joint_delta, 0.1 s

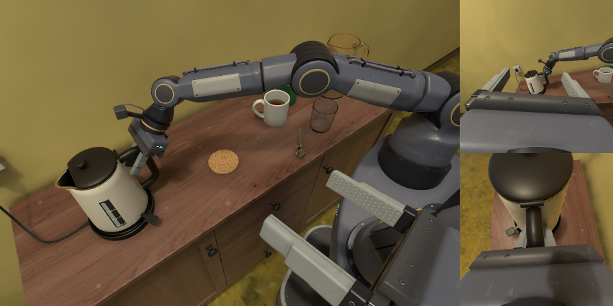R joints -33 85 -15 24 29 50 130, 667 257 949, 26 62 -74, 92 -39 0, 24. L joints 45 -52 -25 130 59 78 59, 220 322 1264, 97 -24 -7, -24 -89 -39, 110. Torso joints 518. Camera 211 463 1498, 37 -52 -77, -85 -53 -5

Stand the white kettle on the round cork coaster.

R494464506534504491491477 L500498498500499502501500
